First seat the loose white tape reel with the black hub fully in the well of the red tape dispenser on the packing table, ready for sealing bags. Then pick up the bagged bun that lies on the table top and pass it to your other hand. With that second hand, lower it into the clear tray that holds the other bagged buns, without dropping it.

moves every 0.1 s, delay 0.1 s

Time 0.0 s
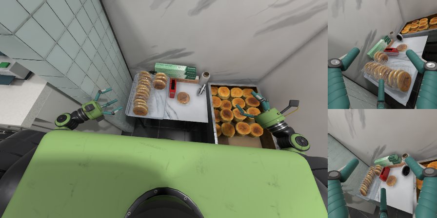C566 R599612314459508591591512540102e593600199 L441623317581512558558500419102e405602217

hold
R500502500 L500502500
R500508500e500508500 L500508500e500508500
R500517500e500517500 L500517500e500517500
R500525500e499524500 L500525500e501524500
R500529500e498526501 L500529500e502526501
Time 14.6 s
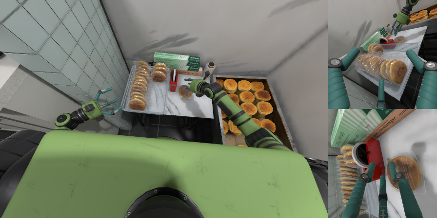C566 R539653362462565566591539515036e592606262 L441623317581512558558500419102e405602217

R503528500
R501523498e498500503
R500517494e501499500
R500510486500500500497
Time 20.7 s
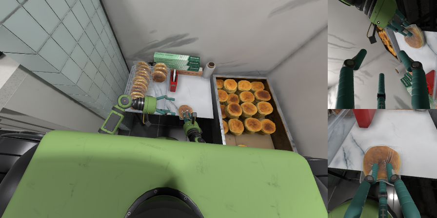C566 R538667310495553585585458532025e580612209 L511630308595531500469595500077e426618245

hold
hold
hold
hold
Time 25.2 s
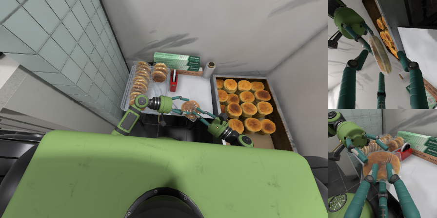C566 R542631302430517570556452568021e602594201 L529631308595531500469595500070e439621249

L500500500500500500460
L500500500500500500460
L500500500500500500467
hold
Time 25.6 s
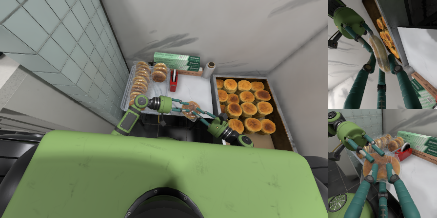C566 R542631302430518570556452568021e602594201 L529631308595531500469595500028e439621249

hold
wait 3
R500500500500500500539
hold
hold
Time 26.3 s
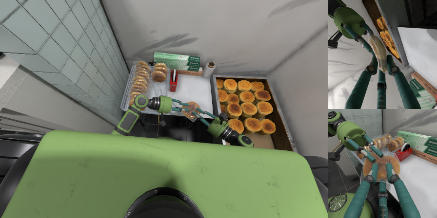C566 R542631302430518570555452568021e602594201 L529631308595531500469595500020e439621248

hold
hold
hold
R503500497500500500503
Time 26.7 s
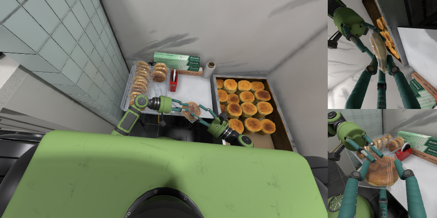C566 R542631302430518570555452568060e602594201 L529631308595531500469595500020e439621248

R509500491
R518499482499500499509
R526498475498502498500
R530496471496504496513 L499499502500498500500
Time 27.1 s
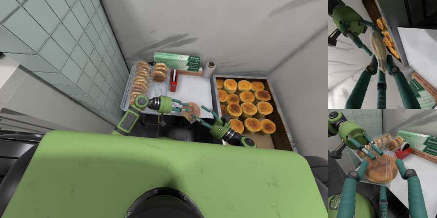C566 R546631299430518570555452568072e601592197 L529631308595531500469595500020e439621248

R530495471493507494500 L497499505499495501500
R525493475491508492513 L494497509499492502500
R519492482492508493500e497470477 L493496511499489503500
R514492487494507495500e468495470 L492496512499488504500
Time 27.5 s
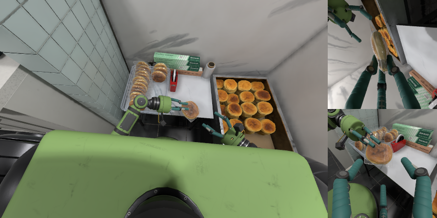C566 R556629288437529572557453568095e603578187 L528631310595532505468595497020e439621247

R511496491495505496500e456511472 L494497510499490503500e493499497
R507500494e469511483 L496498506e479496509
Le468493519
Le465491524
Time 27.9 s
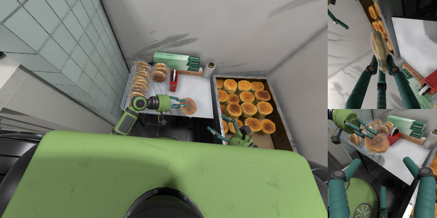C566 R561627284444537574558454567096e592578178 L526629314592536516465593492020e436621247

R500500501500501500500 Le467489525
Le469487526
R499500500500500500504 Le472485526
R501499498499500499500e495500497 L496499505499495501500e480489517
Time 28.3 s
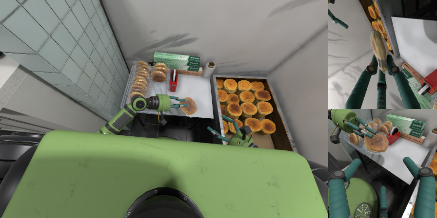C566 R561627284445538574559455567096e591578177 L526629314592536516465593492020e424617256

R505498495498502498500e487500493 L491496512498488503500
R506498495497503498500e486500492 L488493517498483505500
L486492520497480506500
R501500499 L486493522497479506500
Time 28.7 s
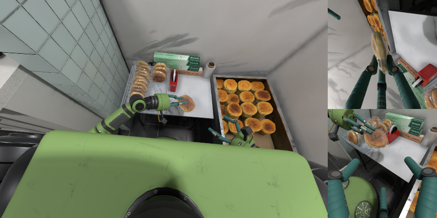C566 R562627283447540575559455567100e588578175 L523628317588539527463592486020e420615258

L485495523497479505500
L485496522497480505500
R500500500 L484497522497480505500
L484497522497479505500
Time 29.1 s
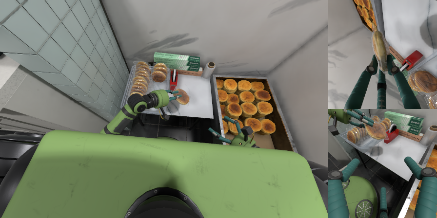C566 R562627283447541575560455567100e587578175 L517626326575547547462588472020e428618251

L484498522496479505500
L484499522496479505500
L484501522496479504500
L484502521496479504500
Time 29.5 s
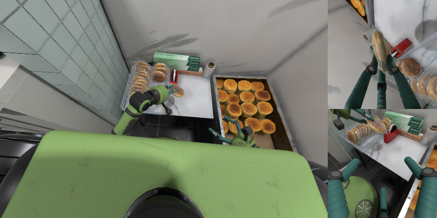C566 R562627283447541575560455567100e587578175 L511625334557554562466584458020e440621247

L484503521495479504500
L483503522495480504500e530500506
L483504522495480503500e529498508
L483506521495479503500e524497512
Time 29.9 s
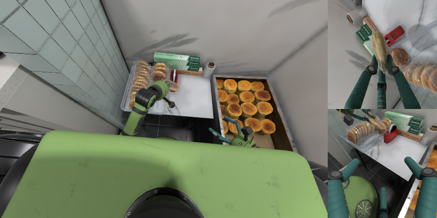C566 R562627283447541575560455567100e587578175 L505626342536560571475580445020e452621247

L484506521495479502500e523496514
L484506520495480502500e522496515
L485505519495482502500e518495517
L487504515496485502500e510496518
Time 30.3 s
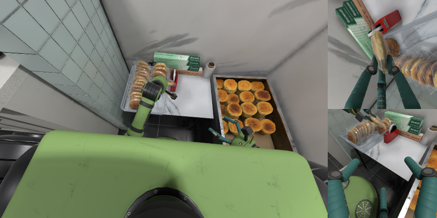C566 R562627283447541575560455567100e587578175 L499628350515566574489575435020e461620252

L490503511497488502500e503497516
L494502506498493501500e501498511
Le500499506
L500500501500499500500
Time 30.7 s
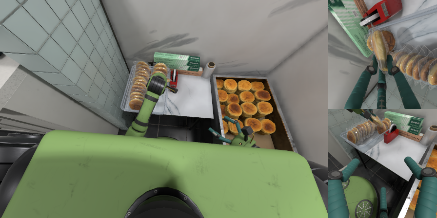C566 R563626283447541575560455567100e587578175 L495630355502569572498572431020e463619258

L500500500
hold
hold
hold
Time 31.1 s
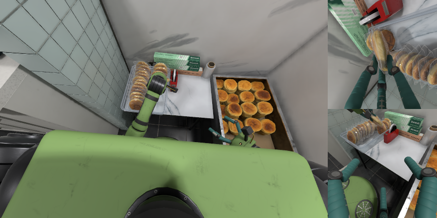C566 R563626283447541575560455567100e587578175 L494630355501569572499572431020e463619258

hold
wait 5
L499509502498497499500
L499519504496494498500e498499505
L498532507494490496500e496499509
